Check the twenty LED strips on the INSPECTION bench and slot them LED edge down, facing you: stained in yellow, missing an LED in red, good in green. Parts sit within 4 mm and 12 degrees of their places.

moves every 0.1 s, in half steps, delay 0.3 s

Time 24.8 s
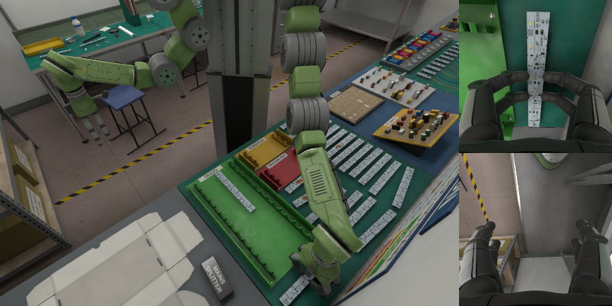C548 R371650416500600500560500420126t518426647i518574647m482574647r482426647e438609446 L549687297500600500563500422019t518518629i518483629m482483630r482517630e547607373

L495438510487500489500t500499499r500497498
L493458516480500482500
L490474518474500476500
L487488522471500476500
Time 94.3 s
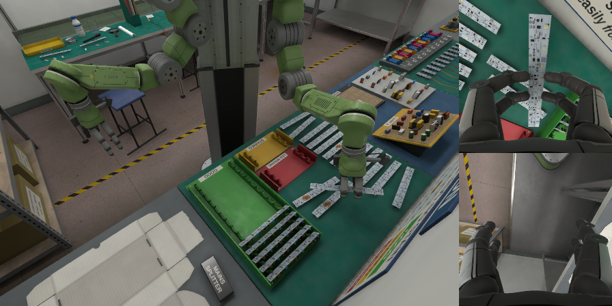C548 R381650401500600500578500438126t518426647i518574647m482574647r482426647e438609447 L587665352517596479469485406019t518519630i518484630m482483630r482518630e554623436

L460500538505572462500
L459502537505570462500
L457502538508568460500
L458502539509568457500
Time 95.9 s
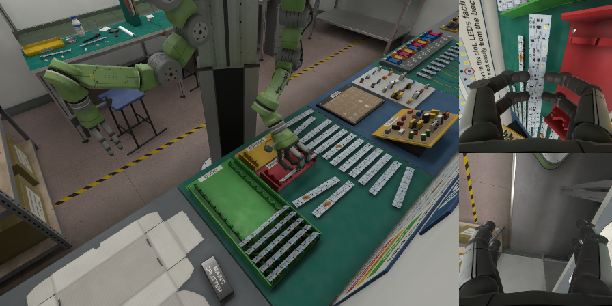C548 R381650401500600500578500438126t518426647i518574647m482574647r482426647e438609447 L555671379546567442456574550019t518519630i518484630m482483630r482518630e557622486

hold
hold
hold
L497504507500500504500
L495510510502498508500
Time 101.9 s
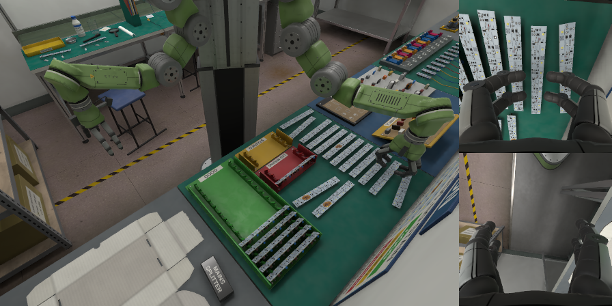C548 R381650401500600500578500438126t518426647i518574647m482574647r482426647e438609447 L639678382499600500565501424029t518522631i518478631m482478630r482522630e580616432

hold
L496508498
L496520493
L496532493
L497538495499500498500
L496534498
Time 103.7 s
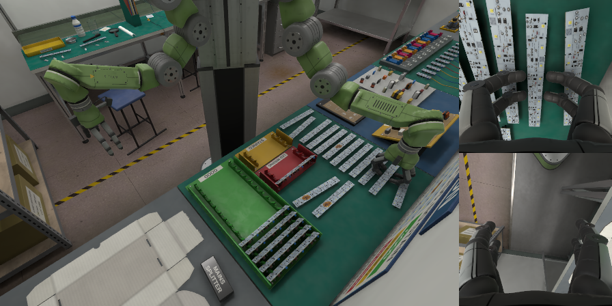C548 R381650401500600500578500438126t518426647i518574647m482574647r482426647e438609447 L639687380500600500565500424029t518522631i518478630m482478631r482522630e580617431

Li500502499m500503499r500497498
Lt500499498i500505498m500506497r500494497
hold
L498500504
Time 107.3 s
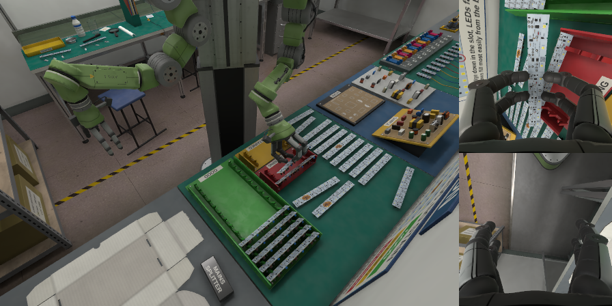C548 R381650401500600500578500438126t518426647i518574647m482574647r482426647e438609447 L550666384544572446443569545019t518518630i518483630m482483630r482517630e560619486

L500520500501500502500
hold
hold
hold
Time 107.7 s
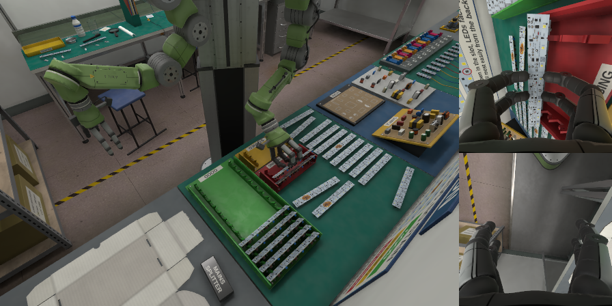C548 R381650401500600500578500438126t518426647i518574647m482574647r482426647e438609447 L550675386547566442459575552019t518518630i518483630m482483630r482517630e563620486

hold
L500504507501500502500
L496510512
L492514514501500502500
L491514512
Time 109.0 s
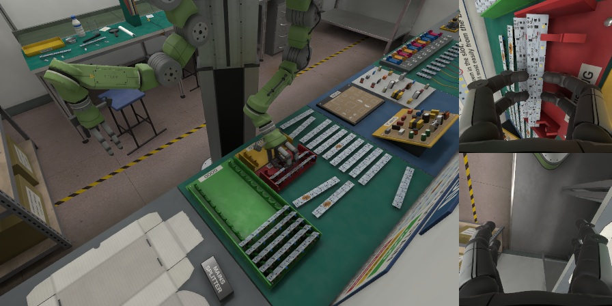C548 R381650401500600500578500438126t518426647i518574647m482574647r482426647e438609447 L548681389546568442457574552019t518517629i518482630m482482631r482516631e565621485

hold
Lt500499500i500503499m500503499r500498499
L497502502t500499500i500501500m500501500r500499500
Lt500501500i500499500m500499500r500501500
L498500504t500503500i500498500m500498500r500503500
L495492508t500504500i500498500m500498500r500504500
L491480512t500503500i500497500m500497500r500504500
L489456513498498501500t500502500i500498500r500504500
L494438509497494507500t500501501
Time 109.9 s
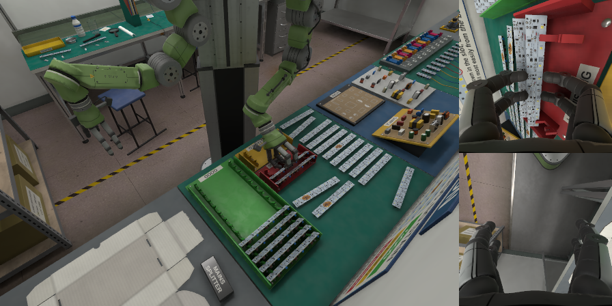C548 R381650401500600500578500438126t518426647i518574647m482574647r482426647e438609447 L547681389546568442457573553022t518518629i518481631m482481631r482517631e565621485

L503444493494476525500t500501501e486500508
L512462474491458543500
L518480463487446552500
L520490464487442552500
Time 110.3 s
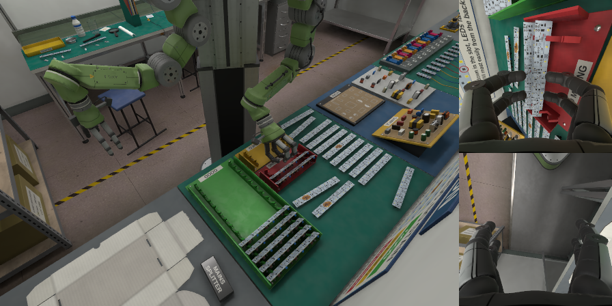C548 R381650401500600500578500438126t518426647i518574647m482574647r482426647e438609447 L546673392545568442455573551027t518521630i518478631m482478631r482521631e567619485

L523496469488440549500
L529498475491438547500
L535498484493436546500
L539498490494436544500
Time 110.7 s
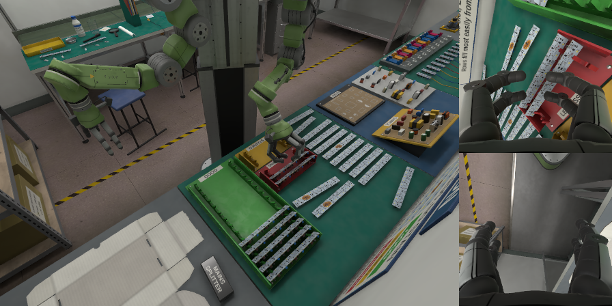C548 R381650401500600500578500437126t518426647i518574647m482574647r482426647e438610447 L548668386539579452420554524028t518522630i518478631m482478631r482522631e558621485

L544498499495434541500
L549498507495432538500
L554498516499430536500
L556498522499430533500
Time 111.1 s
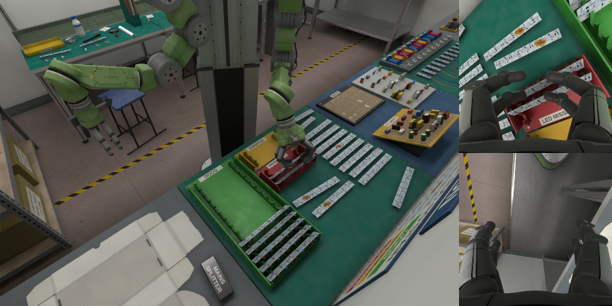C548 R381650401500600500578500438126t518426647i518574647m482574647r482426647e438610447 L554668382531587462405528487028t518522630i518478631m482478631r482522631e549623480

L559500532502428529500
L563500541503428528500
L566498551504426526500
L566498558505426523500
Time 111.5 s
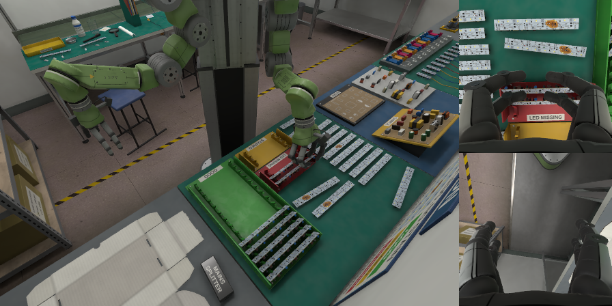C548 R381650401500600500578500438126t518426647i518574647m482574647r482426647e438610447 L565668384520594474422499437028t518522630i518478631m482478631r482522631e544624476

L565500568505426520500
L566500577506424517500
L568498588508424516500
L567500595508424514500
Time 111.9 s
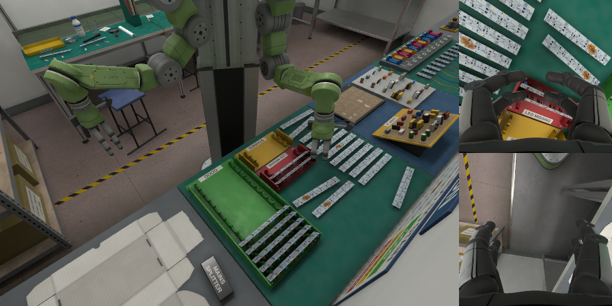C548 R381650401500600500578500438126t518426647i518574647m482574647r482426647e438610447 L578668394512598485466490407028t518522630i518478631m482478631r482522631e541624473

L565506599509426511500
L561514596509430511500
L551528579509442506500
L538542559508458505500
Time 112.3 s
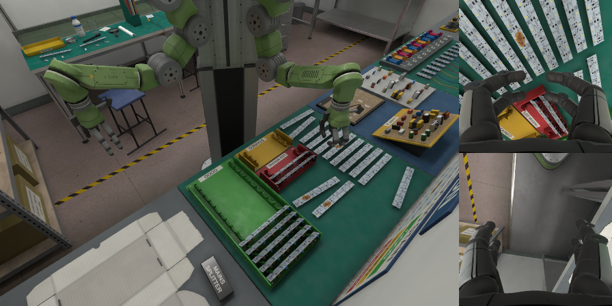C548 R381650401500600500578500438126t518426647i518574647m482574647r482426647e438610447 L590668409505600492514491401028t518522630i518478631m482478631r482522631e537623470

L521542534505478501500
L509534515504492500500
L500518504
hold
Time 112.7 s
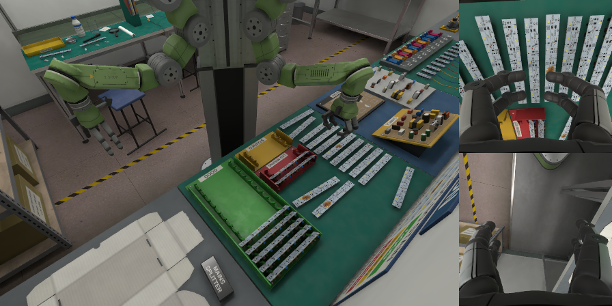C548 R381650401500600500578500438126t518426647i518574647m482574647r482426647e438610447 L603673428500600499559499420028t518522630i518478631m482478631r482522631e537624466

L500500500
hold
L501500502
hold
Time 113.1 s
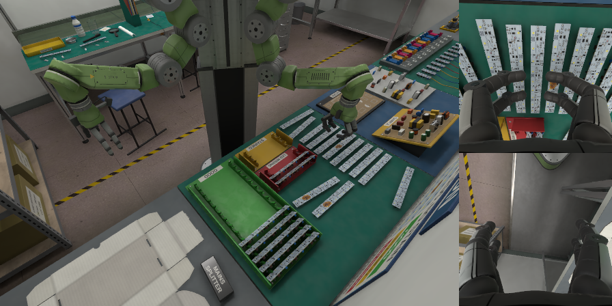C548 R381650401500600500578500438126t518426647i518574647m482574647r482426647e438610447 L604678429500600500562500422028t518522630i518478631m482478631r482522631e537625465

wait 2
L497510499
L496522498
L497536495498500501500
L497540495
L497538499
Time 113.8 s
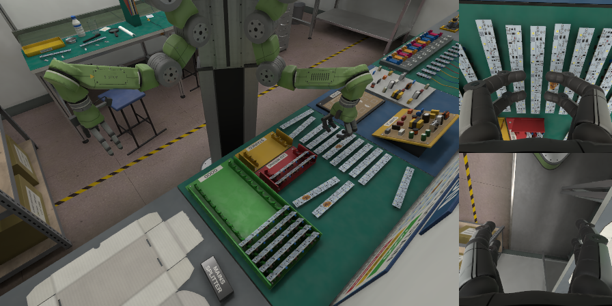C548 R381650401500600500578500438126t518426647i518574647m482574647r482426647e438610447 L603678429500600500562500422028t518522630i518478631m482478631r482522631e536625466

L498528501
L500516500
hold
hold
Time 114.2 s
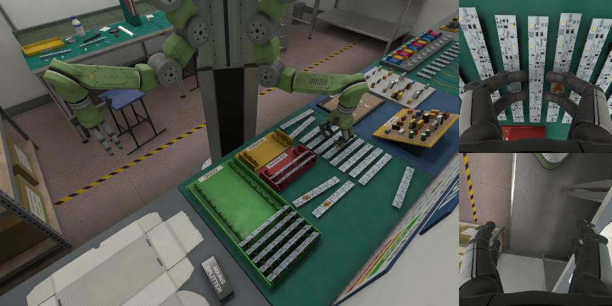C548 R381650401500600500578500438126t518426647i518574647m482574647r482426647e438610447 L603686428500600500562500422028t518522630i518478631m482478631r482522631e536627466

Lt500501501
hold
L499502503
hold
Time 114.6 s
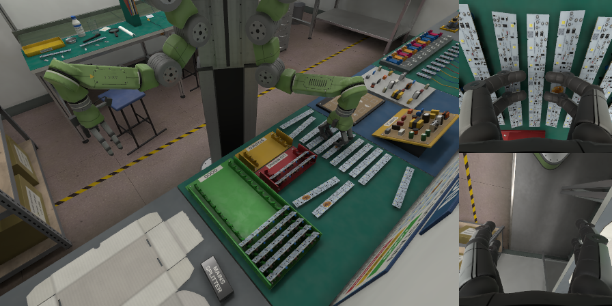C548 R381650401500600500578500438126t518426647i518574647m482574647r482426647e438610447 L603688428500600500562500422027t518521630i518478631m482478631r482522630e536627466

Lt500501501
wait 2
Lt500495500i500505500m500505500r500495500
L500504500
Li500505500m500505500r500495500
L498502501t500497500i500502500m500505500r500495500
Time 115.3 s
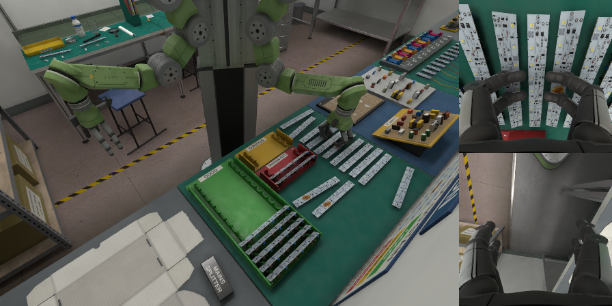C548 R381650401500600500578500438126t518426647i518574647m482574647r482426647e438610447 L603688428500600500562500422028t518522631i518478631m482478631r482522631e536627466

Lt500501500i500502499m500503499r500498499
Lt500499498i500506497m500505497r500495497
hold
L501500502i500505498
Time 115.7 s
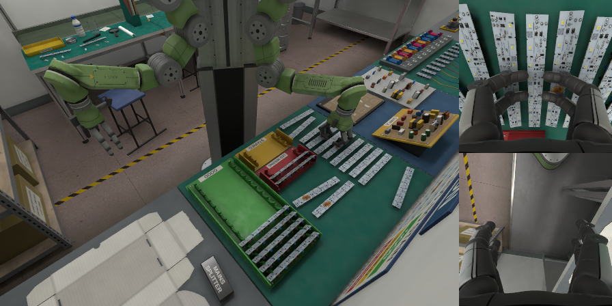C548 R381650401500600500578500438126t518426647i518574647m482574647r482426647e438610447 L603688428500600500562499422021t518518631i518482631m482482631r482518631e536627466

L501488502
L501472502
L501444502i500503499
L496424498499500498500
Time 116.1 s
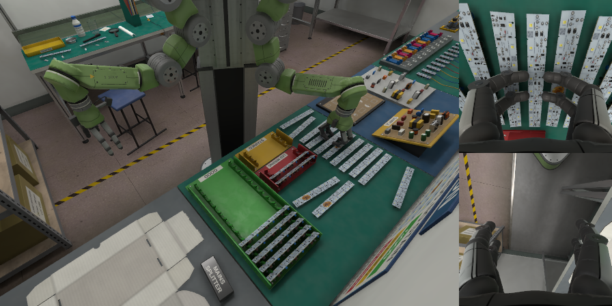C548 R381650401500600500578500438126t518426647i518574647m482574647r482426647e438610447 L603688428500600500562500422020t518518629i518483630m482483630r482518630e536627466

L475422475495500496500
L452436448490500492500m500503499
L435458428485500491500
L428480420483500487500
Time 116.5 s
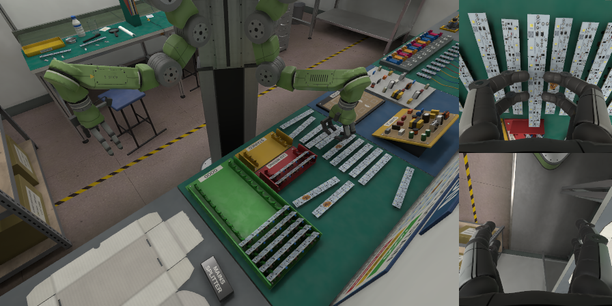C548 R381650401500600500578500438126t518426647i518574647m482574647r482426647e438610447 L603678428501600499562499422019t518518629i518483630m482483630r482518630e536625466

L423494416481500488500
L422500414480500486500
L423500413480500486500
L422500411480500486500
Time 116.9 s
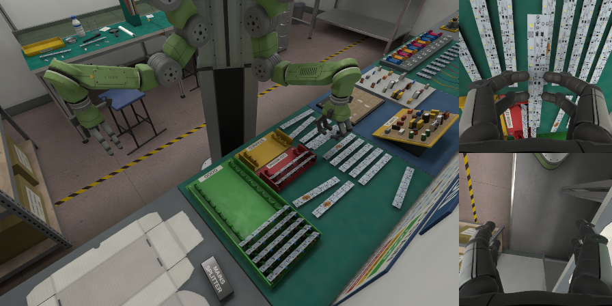C548 R381650401500600500578500438126t518426647i518574647m482574647r482426647e438610447 L591668415508599491562488422019t518518629i518483630m482483630r482518630e533624473

L422500411480500486500
L421502413481500488500
L421502413481502488500
L421502413480502486500
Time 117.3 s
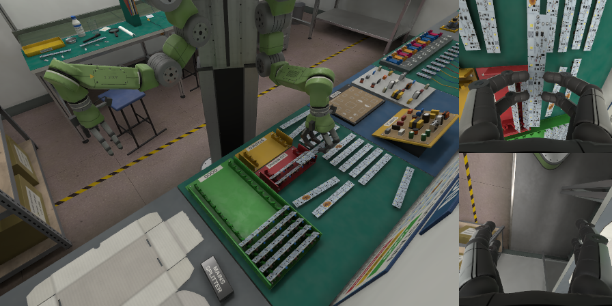C548 R381650401500600500578500438126t518426647i518574647m482574647r482426647e438610447 L575668397519596479560472425019t518518629i518483630m482483630r482517630e539625481

L421502413480500486500
L423500413480500486500t500499500
L422500414481502488500
L422500414481502488500i500504498
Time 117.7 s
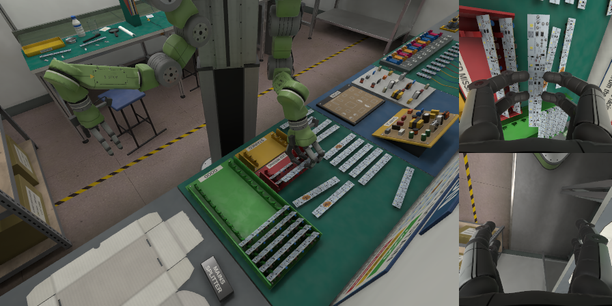C548 R381650401500600500578500438126t518426647i518574647m482574647r482426647e438610447 L559668379528590467556457429019t518518629i518483630m482483630r482517630e547628475

L421500413481502488500
L422502414480500486500
L423502413480500486500
L427506418483502487500
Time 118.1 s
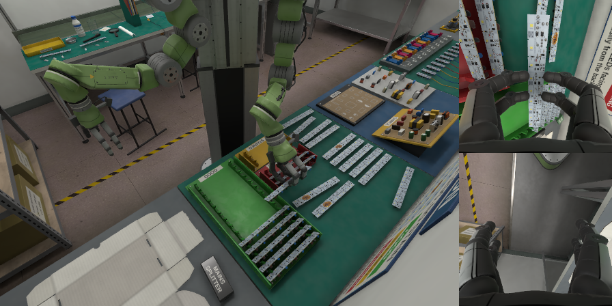C548 R381650401500600500578500438126t518426647i518574647m482574647r482426647e438610447 L543668361537582456551442436019t518518630i518483630m482483630r482518630e546630460

L439520432485502491500
L456534452489502493500
L477540474
L493534493
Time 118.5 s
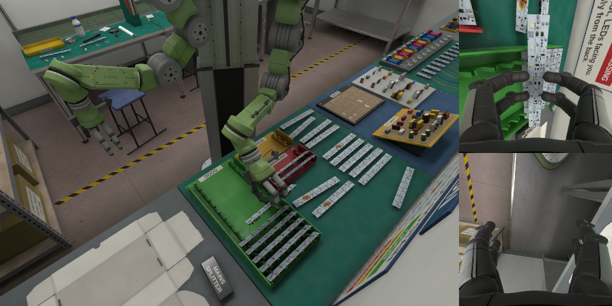C548 R381650401500600500578500438126t518426647i518574647m482574647r482426647e438610447 L527668343545571446545430444019t518518630i518483630m482483630r482518630e537629444

L501520502r500495498
hold
L503500501498500501500
hold
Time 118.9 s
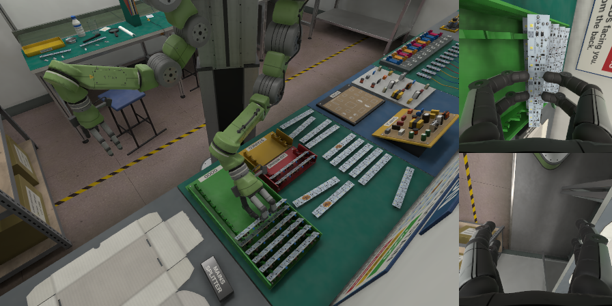C548 R381650401500600500578500438126t518426647i518574647m482574647r482426647e438610447 L521675335547567442542426448019t518518630i518483630m482483630r482518630e532627437

L501500502
hold
hold
hold
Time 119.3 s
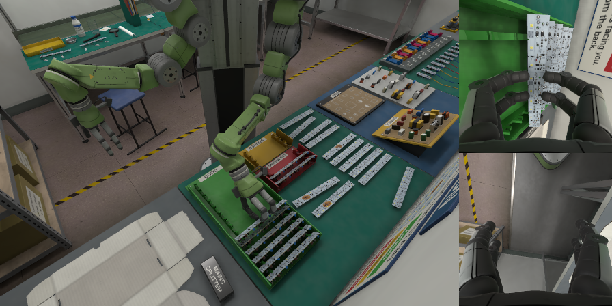C548 R381650401500600500578500438126t518426647i518574647m482574647r482426647e438610447 L521676336546567442542426448019t518518630i518483630m482483630r482518630e532628438

L499504505
L496512509
L493516511
L493516511
L494514513
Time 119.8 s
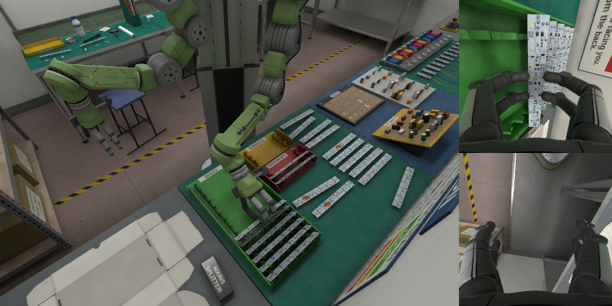C548 R381650401500600500578500438126t518426647i518574647m482574647r482426647e438610447 L521677336546567442542426448019t518518630i518483630m482483630r482518630e532628438

L496512512
L498508508
hold
Lr500494497
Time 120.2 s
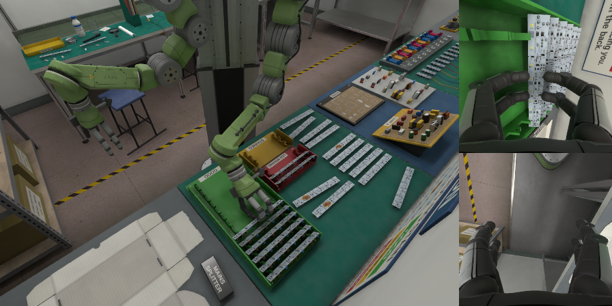C548 R381650401500600500578500438126t518426647i518574647m482574647r482426647e438610447 L519680338546567442542426448019t518518630i518484630m482483630r482518630e532628439

hold
Li500503499
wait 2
Lt500499500i500501500m500501500r500497499
Lt500499500i500500499m500500499r500499500
Lt500501500i500499500m500499500r500501500
L500502504t500502500i500498500m500498500r500502500
L496492509t500503500i500497500m500497500r500503500
L493478516t500503500i500496500m500496500r500503500
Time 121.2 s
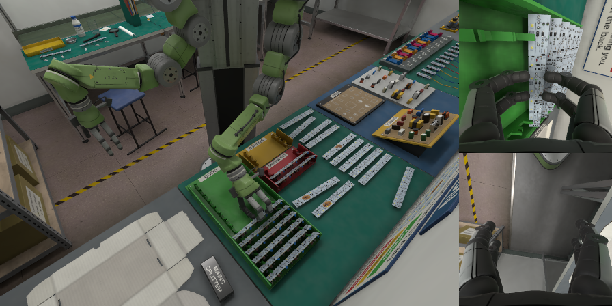C548 R381650401500600500578500438126t518426647i518574647m482574647r482426647e438610447 L519681339546567442542425448019t518519630i518484630m482484630r482518630e532628439

L495450519501500502500i500496500m500496500
L509434523505498504500t500501500r500501500
L548442529511498510500i500498501
L587464538518498515500
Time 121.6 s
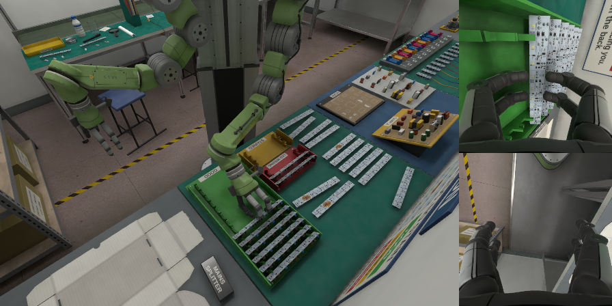C548 R381650401500600500578500438126t518426647i518574647m482574647r482426647e438610447 L518679340546567442542426448025t518522630i518481630m482481630r482521631e532628440

L607482545523500519500m500499501
L610490545524500520500t500499501
L610496545524498520500
L609496544525498518500
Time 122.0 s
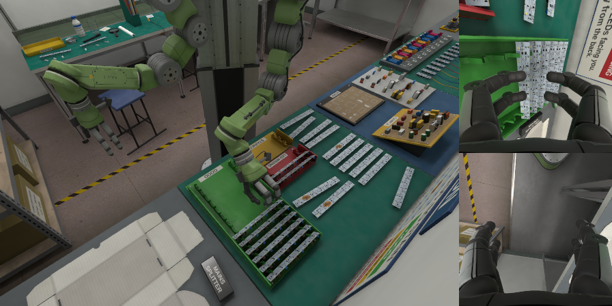C548 R381650401500600500578500438126t518426647i518574647m482574647r482426647e438610447 L523670345543572446546431444028t518523630i518479630m482479630r482522631e538629446

L609498544525498518500
L610498545525498518500
L610498545523500519500
L608498546523500519500
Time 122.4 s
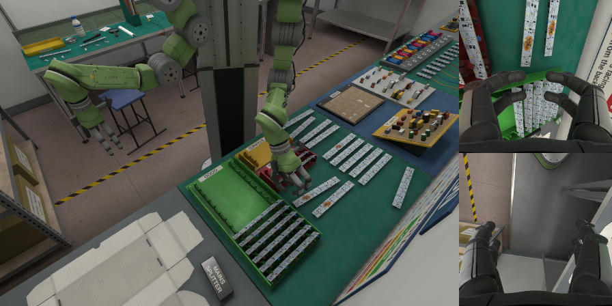C548 R381650401500600500578500438126t518426647i518574647m482574647r482426647e438610447 L548668355530587462555451433028t518522631i518478631m482478631r482522631e544629453

L608498546525498518500
L609500544525498518500
L609502544523500514500
L606504543520500514500
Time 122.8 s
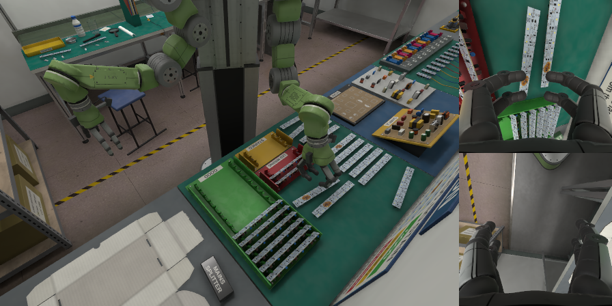C548 R381650401500600500578500438126t518426647i518574647m482574647r482426647e438610447 L570668365517596477561471426028t518522631i518478631m482478631r482522631e547628453

L602508543516500511500
L595512540511500507500
L584514538509500504500
L577512535507500503500
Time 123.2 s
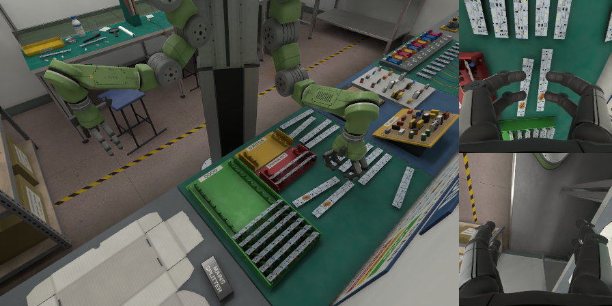C548 R381650401500600500578500438126t518426647i518574647m482574647r482426647e438610447 L592669374505600492563491423028t518522631i518478631m482478631r482522631e554625445

L571512532
L567514529502500499500
L562516528
L560514529
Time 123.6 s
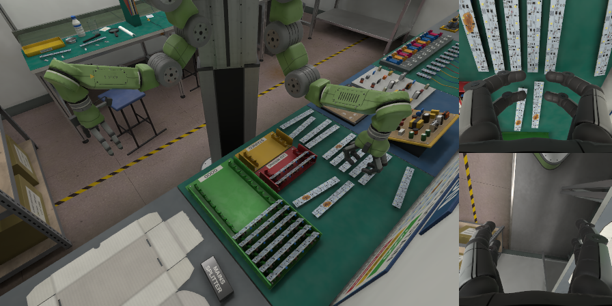C548 R381650401500600500578500438126t518426647i518574647m482574647r482426647e438610447 L610672381500600499564500423028t518522631i518478631m482478631r482522631e562622441

L559516527
L556516527
L547512523
L534506517
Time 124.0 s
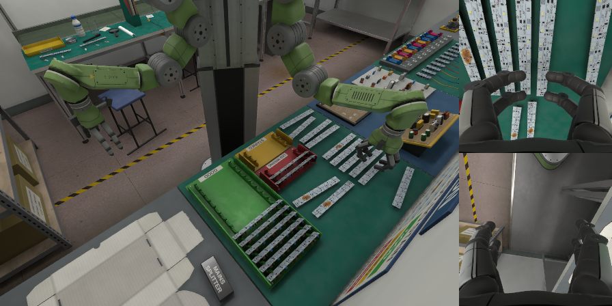C548 R381650401500600500578500438126t518426647i518574647m482574647r482426647e438610447 L622675386500600500564500423028t518522631i518478631m482478631r482522631e568621439

L517502508
L505500504
hold
hold
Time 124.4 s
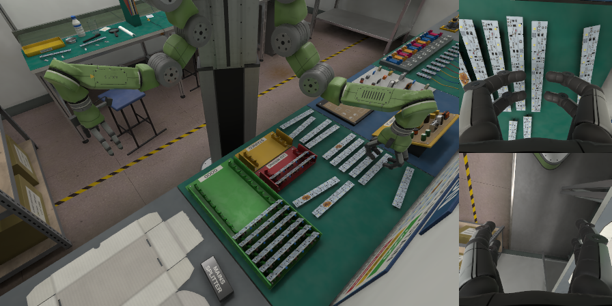C548 R381650401500600500578500438126t518426647i518574647m482574647r482426647e438610447 L634678391500600500564500423028t518522631i518478631m482478631r482522631e573620439

hold
hold
L497508499
L496520498
L495532496
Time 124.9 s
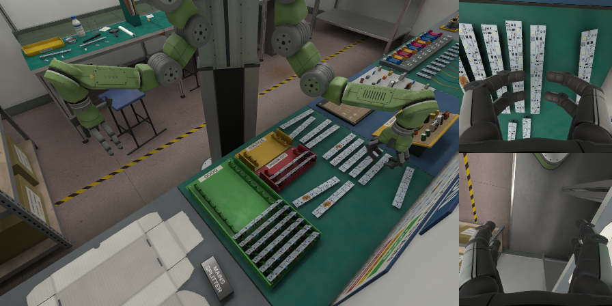C548 R381650401500600500578500438126t518426647i518574647m482574647r482426647e438610447 L634678392500600500564500423028t518522631i518478631m482478631r482522631e574620439

L495538496
L497534499
L497526502
L499514503
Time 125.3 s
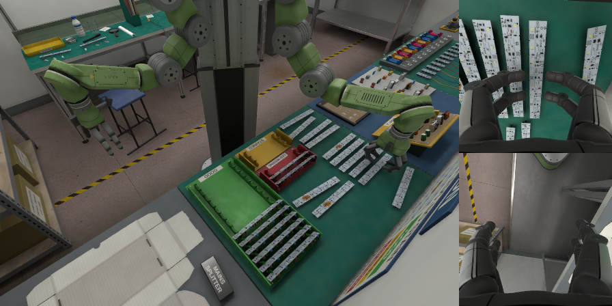C548 R381650401500600500578500438126t518426647i518574647m482574647r482426647e438610447 L634683391500600500564500423028t518522631i518478631m482478631r482522631e573621439

hold
hold
hold
hold
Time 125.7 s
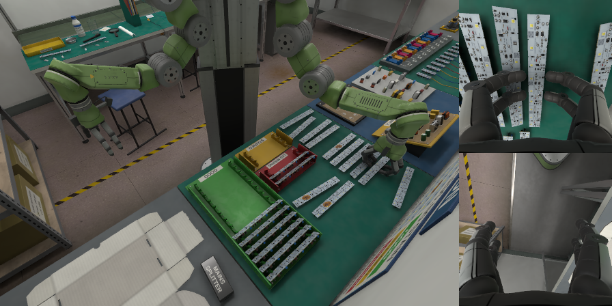C548 R381650401500600500578500438126t518426647i518574647m482574647r482426647e438610447 L634688390500600500564500423028t518522631i518478631m482478631r482522631e573622439

hold
Li500499500
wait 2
L498502501t500495500i500505500m500505500r500495500
hold
Lm500505500r500495500
L501502502t500502499i500502500m500505500r500495500
Lt500501499i500502499m500502499r500498499
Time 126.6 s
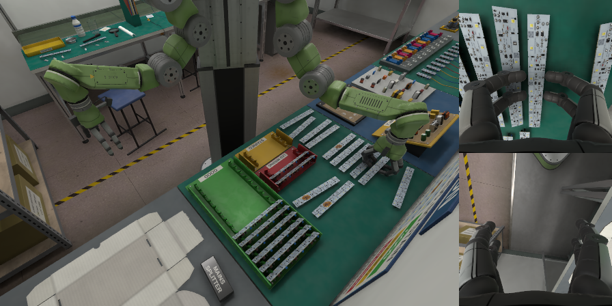C548 R381650401500600500578500438126t518426647i518574647m482574647r482426647e438610447 L633688390500600500564500423024t518520631i518480630m482480631r482520631e573622439

Lt500498498i500505497m500505497r500495497
hold
L501500502i500505498
L501488502
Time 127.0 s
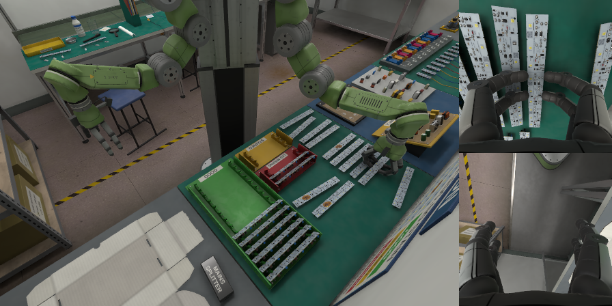C548 R381650401500600500578500438126t518426647i518574647m482574647r482426647e438610447 L634688390500600500564500423022t518519630i518482630m482482631r482518631e573622438

L499472503i500504499
L498448501
L495428499498502501500
L472422489495502499500
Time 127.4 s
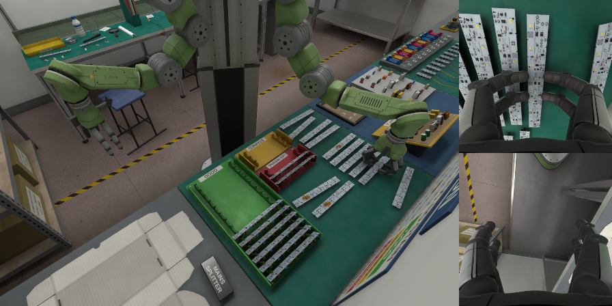C548 R381650401500600500578500438126t518426647i518574647m482574647r482426647e438610447 L634686391500600500564500423019t518518630i518483630m482483629r482517630e573622439

L444430481491500494500
L417452468489500490500
L403474461485500488500
L395492459484500489500m500503499
